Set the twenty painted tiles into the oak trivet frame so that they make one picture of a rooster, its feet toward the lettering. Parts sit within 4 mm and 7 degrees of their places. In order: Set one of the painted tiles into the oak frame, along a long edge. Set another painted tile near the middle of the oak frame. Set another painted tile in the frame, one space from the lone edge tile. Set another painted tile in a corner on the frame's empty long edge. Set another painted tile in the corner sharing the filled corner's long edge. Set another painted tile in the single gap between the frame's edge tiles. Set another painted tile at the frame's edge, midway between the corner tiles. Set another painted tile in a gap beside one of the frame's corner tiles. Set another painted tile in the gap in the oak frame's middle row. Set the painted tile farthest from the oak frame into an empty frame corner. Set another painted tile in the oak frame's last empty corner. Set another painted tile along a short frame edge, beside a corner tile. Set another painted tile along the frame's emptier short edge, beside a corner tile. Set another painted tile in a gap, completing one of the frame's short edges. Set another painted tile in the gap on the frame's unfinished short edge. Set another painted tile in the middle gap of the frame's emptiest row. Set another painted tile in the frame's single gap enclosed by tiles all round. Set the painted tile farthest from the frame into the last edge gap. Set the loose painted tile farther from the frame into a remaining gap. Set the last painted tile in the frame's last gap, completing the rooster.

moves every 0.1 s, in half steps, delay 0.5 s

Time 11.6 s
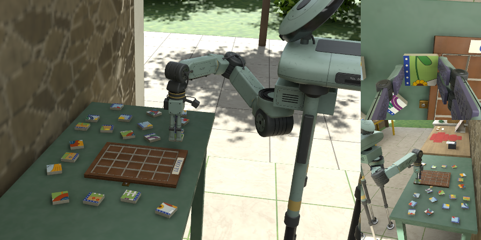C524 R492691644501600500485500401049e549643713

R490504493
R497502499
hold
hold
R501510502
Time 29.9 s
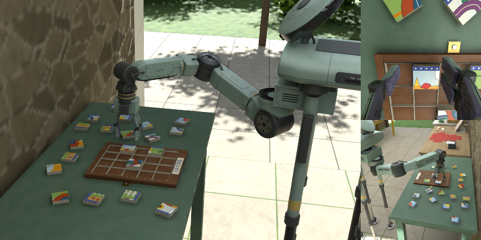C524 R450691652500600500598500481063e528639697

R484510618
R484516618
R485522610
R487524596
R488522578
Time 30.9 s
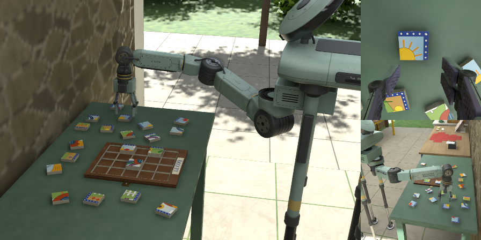C524 R442696712500600499598500481063e531647703

R500500500
hold
R498506501
R497514499
R497522499
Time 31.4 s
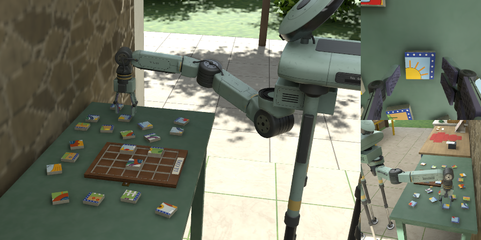C524 R442697716500600500598500481063e530649703

R498522501
R498516501500502500480
R500508500
hold
hold
R500500500
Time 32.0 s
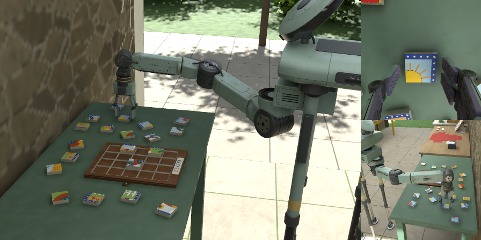C524 R441701716500600500598500481063e530651703

hold
hold
R500500500500500500490
hold
hold
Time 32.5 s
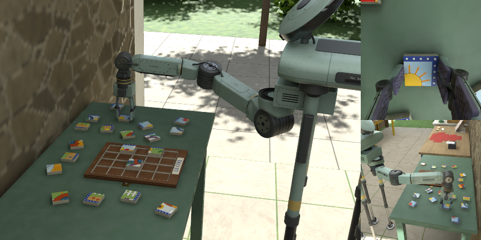C524 R441702717500600500598500480049e530651704

R499482498500498500500
R500464496500496500500
R499450483500488500500
R497448469500474500500
R495454445500456500500
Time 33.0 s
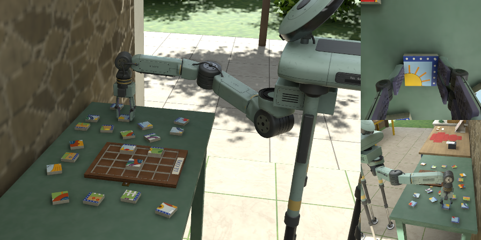C524 R441702717500600500598500480049e530651704

R494466426500442500500
R493478408499428498500
R492488400499422498500
R490496397498420501500
R492498396498418501500
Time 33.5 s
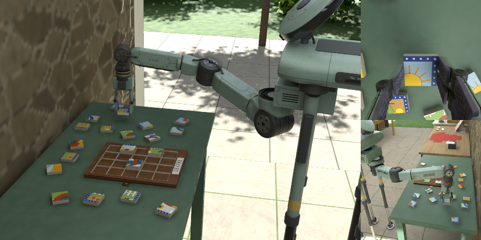C524 R441691709500600500600500500049e529645701

R491500394498416501500
R491500394500416500500
R492500396500418500500
R493498393497416499500
R492498396497418499500
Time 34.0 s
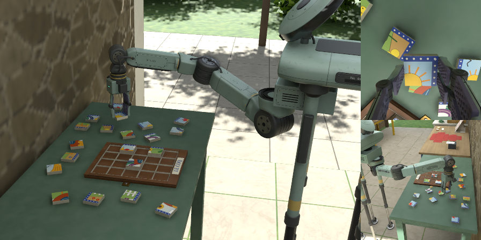C524 R438687683500600500574500567049e526644697

R491500399500420500500
R492500396500418500500
R492502396498418501500
R491506399498420501500
R490510397498418501500
